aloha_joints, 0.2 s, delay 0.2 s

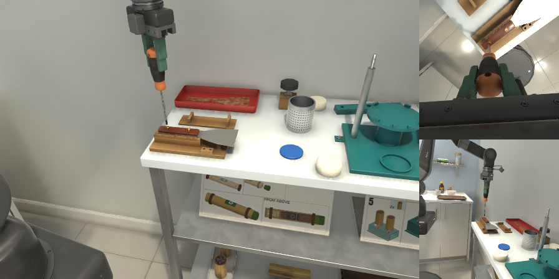R joints -1 25 85 0 70 25, 520 -55 226, 0 0 -100, -41 -91 0, 31. Torso joints 489. Base. Camera -61 -446 492, 74 34 -58, 39 -92 -5
[-0.020, 0.436, 1.482, 0.003, 1.224, 0.437, 0.28, 0.489, 0.000, 0.000, 0.000]

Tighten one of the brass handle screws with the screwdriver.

[-0.018, 0.435, 1.486, -0.005, 1.218, -0.496, 0.19, 0.489, 0.000, 0.000, 0.000]
